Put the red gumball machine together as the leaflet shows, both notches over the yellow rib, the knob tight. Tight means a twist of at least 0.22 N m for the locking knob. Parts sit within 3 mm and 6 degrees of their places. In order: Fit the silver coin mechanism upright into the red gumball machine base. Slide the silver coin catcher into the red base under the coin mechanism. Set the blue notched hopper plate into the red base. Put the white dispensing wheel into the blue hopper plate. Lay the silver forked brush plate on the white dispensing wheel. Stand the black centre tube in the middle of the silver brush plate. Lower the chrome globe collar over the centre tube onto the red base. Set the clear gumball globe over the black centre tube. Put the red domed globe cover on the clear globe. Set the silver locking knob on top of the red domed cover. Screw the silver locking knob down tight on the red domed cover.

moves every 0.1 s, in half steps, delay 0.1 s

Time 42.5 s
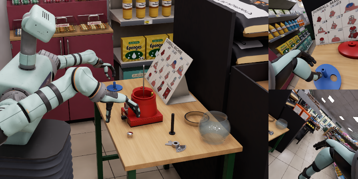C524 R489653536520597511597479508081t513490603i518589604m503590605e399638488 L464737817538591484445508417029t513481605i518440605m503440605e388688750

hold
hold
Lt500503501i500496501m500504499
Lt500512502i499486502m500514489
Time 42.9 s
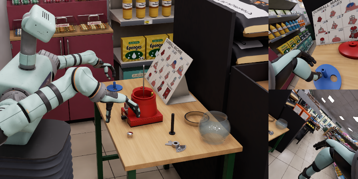C524 R489653536520597511597479508081t513490603i518589604m503590605e399638488 L465737817538591485446509416029t513481605i518440605m503440605e388688750

Lt500519501i497480501m501523472
Lt500524498i496477498m502519465
Lt500518497i496484497m501509473
Lt500511497m501501484
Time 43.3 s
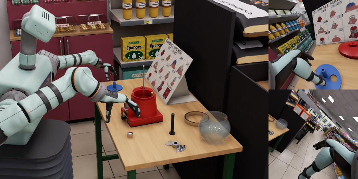C524 R489653536520597511597479508081t513490603i518589604m503590605e399638488 L465737817538591485446509416051t513503605i514416606m505463573e388688750

Lm500500493
hold
hold
Lm500500499
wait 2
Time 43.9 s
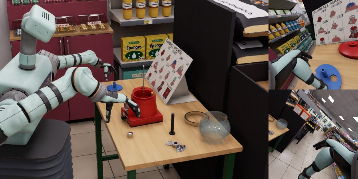C524 R489653536520597511597479508081t513490603i518589604m503590605e399638488 L465737817538591485446509416061t513510603i513411604m505463562e388688750

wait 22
L499500498t500492502i500508502
L501504497t500486502i500514502
L502506496t500484501i500516501
L502506496t500488500i500512500
L502506496t500490500i500511500
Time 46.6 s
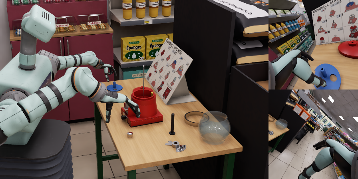C524 R489653536520597511597479508081t513490603i518589604m503590605e399638488 L465738817538591485446509416042t513498605i513424606m505463562e388689749

L501506497t500489500i500512500
L500504496t500497500i500502500
L501504494t500492499i500506499m500500499
L502506496t500499500i500504500m501500500
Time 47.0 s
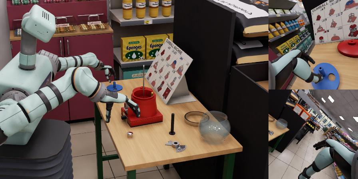C524 R489653536520597511597479508081t513490603i518589604m503590605e399638488 L466740816539591484446509416025t513487605i513436605m505463562e389690749

L501506497t500497500m500500501
L501506497i500501500m500500501
L502506496500498500500t501491499i501508499m500500499
L502506496t500499500i500501500m500500499
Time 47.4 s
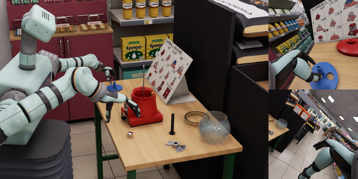C524 R489653536520597511597479508081t513490603i518589604m503590605e399638488 L466742816538591485446509416020t513484605i513440605m505464563e390691748

L501506497500500500500t500494499i500506499
L502504499t499501500i499496500m500500501
L503504498
L502506496
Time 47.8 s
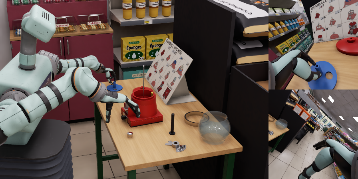C524 R489653536520597511597479508081t513490603i518589604m503590605e399638488 L467744815538591485446508416013t513479604i513444605m505464562e391692748

L501506497
Lt500501500
hold
L499496498
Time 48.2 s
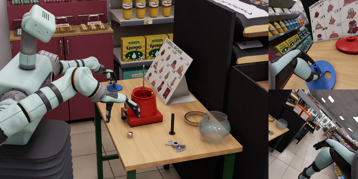C524 R489653536520597511597479508081t513490603i518589604m503590605e399638488 L468746815538591485446508416017t513481604i512440605m505464563e392693748

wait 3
Lt500496500i500504500
hold
Lt500496500
Lt500496500i500504500
Li500504500
Lt500497500i500504500
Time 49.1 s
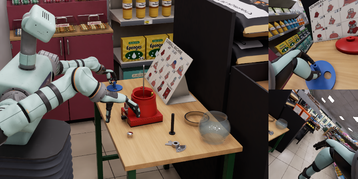C524 R489653536520597511597479508081t513490603i518589604m503590605e399638488 L468746815538591485446508416011t513477604i513444605m505464563e392693748

Lt500497500i501504500
Lt500497500i501504500
Lt500496500i501504500
Lt500498499i500502499
Lt500494498i500506498m500500498
Lt501492497i501508497m500500497
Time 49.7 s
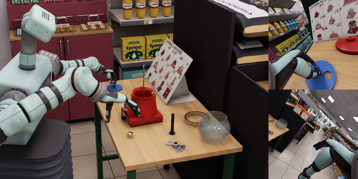C524 R489653536520597511597479508081t513490603i518589604m503590605e399638488 L468746815538591485446508416005t513474605i513448606m505464563e392693748

L499486498500502500500
L499466498500504500500t501493498m500500497
L506444491500512500500t500497499i500503499m500500497
L521424477501524497500
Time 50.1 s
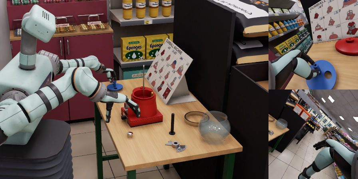C524 R489653536520597511597479508081t513490603i518589604m503590605e399638488 L468743815538591484445508417004t513472604i513449605m506463559e391692748

L535414465501532497500t500496499m500500497
L543416452501532497500t501495499i501505499
L551418445501532497500t501493499i501506499m500500498
L554420443501532497500t501493498i501507498m500500498
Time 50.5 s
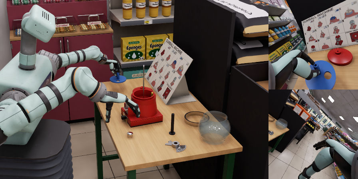C524 R489653536520597511597479508081t513490603i518589604m503590605e399638488 L475727808535591477429510430004t513473604i513449605m506463556e391686751

L556422442500530496500t501492497i501508497
L558422441498530497500t501491497i502509497m500499498
L555424440498530497500
L554424439501528497500i501509497
